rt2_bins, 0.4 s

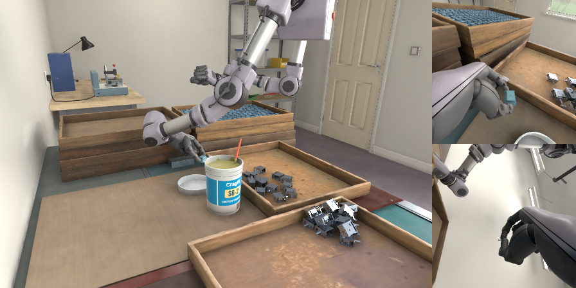R 495 -7 325, 81 58 -5, -48 71 52, 0, tips 15 41 108, 21 50 109, 5 44 65, -12 41 58, -28 39 53. L 310 252 60, -66 1 -75, -11 99 11, 16, tips 15 -25 124, 22 -66 125, 5 -45 63, -12 -42 56, -28 -39 51. Base. Camera -175 1177 476, 39 -86 -33, -91 -41 0

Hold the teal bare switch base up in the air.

0 128 128 128 128 128 126 255 128 128 128 128 128 128 128 128 128 128 128 128 128 128 128 149 109 185 128 128 152 254 129 119 124 127 137 123 128 128 128 128 128 128 128 128 128 128 128 128
